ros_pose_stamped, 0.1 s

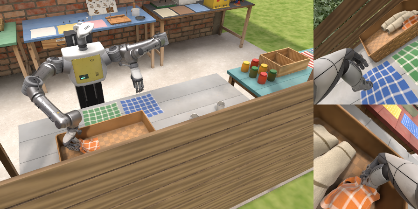R 724 -230 38, 0 37 -93, 0 -93 -37, 0, tips 17 39 135, 26 51 135, 9 53 136, -11 51 131. L 485 258 193, 0 0 -100, -100 -1 0, 49, tips 13 -18 134, 25 -83 136, 6 -84 135, -11 -84 131. Base. Camera 1845 -213 1188, -71 33 -62, 42 91 0
right_pose: {position: {x: 0.7242, y: -0.2305, z: 0.0377}, orientation: {x: -0.982, y: 0.001, z: 0.002, w: 0.191}}
right_gripper: {position: 0.0000}
right_thumb: {thumb_x: 0.0166, thumb_y: 0.0394, thumb_z: 0.1354}
right_index: {index_x: 0.0258, index_y: 0.0515, index_z: 0.1349}
right_middle: {middle_x: 0.0090, middle_y: 0.0535, middle_z: 0.1363}
right_ring: {ring_x: -0.0109, ring_y: 0.0513, ring_z: 0.1314}
left_pose: {position: {x: 0.4846, y: 0.2584, z: 0.1926}, orientation: {x: -0.709, y: 0.705, z: -0.001, w: 0.000}}
left_gripper: {position: 0.0491}
left_thumb: {thumb_x: 0.0133, thumb_y: -0.0183, thumb_z: 0.1344}
left_index: {index_x: 0.0247, index_y: -0.0835, index_z: 0.1356}
left_middle: {middle_x: 0.0063, middle_y: -0.0838, middle_z: 0.1351}
left_ring: {ring_x: -0.0114, ring_y: -0.0839, ring_z: 0.1312}
base: {forward: 0.0000, left: 0.0000, turn_left: 0.000}

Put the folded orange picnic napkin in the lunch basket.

right_pose: {position: {x: 0.7250, y: -0.2356, z: 0.0296}, orientation: {x: -0.983, y: 0.001, z: 0.000, w: 0.182}}
right_gripper: {position: 0.0005}
right_thumb: {thumb_x: 0.0216, thumb_y: 0.0794, thumb_z: 0.1155}
right_index: {index_x: 0.0189, index_y: 0.0328, index_z: 0.1253}
right_middle: {middle_x: 0.0056, middle_y: 0.0413, middle_z: 0.1299}
right_ring: {ring_x: -0.0110, ring_y: 0.0520, ring_z: 0.1314}
left_pose: {position: {x: 0.4847, y: 0.2585, z: 0.1926}, orientation: {x: -0.709, y: 0.705, z: -0.001, w: 0.000}}
left_gripper: {position: 0.0488}
left_thumb: {thumb_x: 0.0134, thumb_y: -0.0186, thumb_z: 0.1344}
left_index: {index_x: 0.0247, index_y: -0.0828, index_z: 0.1356}
left_middle: {middle_x: 0.0063, middle_y: -0.0831, middle_z: 0.1350}
left_ring: {ring_x: -0.0114, ring_y: -0.0832, ring_z: 0.1312}
base: {forward: 0.0000, left: -0.0001, turn_left: 0.000}
